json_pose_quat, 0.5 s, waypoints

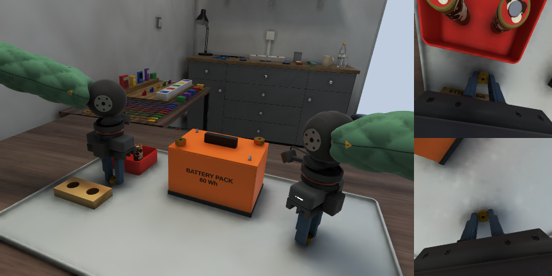R 801 -314 22, 0 0 -100, 87 -50 0, 24. L 804 160 21, 0 0 -100, -1 -100 0, 23. Camera 333 -270 389, 86 33 -38, 38 -93 5
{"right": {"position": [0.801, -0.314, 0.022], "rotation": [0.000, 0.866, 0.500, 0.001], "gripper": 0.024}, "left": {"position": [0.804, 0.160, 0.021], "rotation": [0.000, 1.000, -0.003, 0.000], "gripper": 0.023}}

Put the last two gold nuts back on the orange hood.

{"right": {"position": [0.809, -0.285, 0.130], "rotation": [-0.002, 0.753, 0.657, 0.002], "gripper": 0.014}, "left": {"position": [0.840, 0.112, 0.113], "rotation": [0.000, 0.968, 0.252, -0.001], "gripper": 0.014}}
